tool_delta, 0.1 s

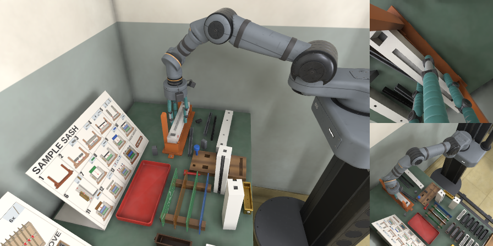R -55 635 799, 0 100 0, -98 0 22, 57. Base. Camera 1468, -2 64 77, 100 3 0

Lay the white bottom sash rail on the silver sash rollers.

R500500509500500500491 B500500500
